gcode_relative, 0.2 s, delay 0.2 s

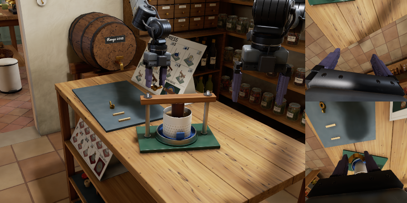R 227 -150 983, 11 3 -99, -94 33 -10, 49. L 379 319 1111, 0 0 -100, -57 82 0, 94. Base. Camera 1065 595 1399, -68 -61 -40, -67 74 1

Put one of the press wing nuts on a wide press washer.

T1 G91 G1 X-6.5 Y42.8 Z15.7 A8.1 B-2.0 C-1.1 S38.7
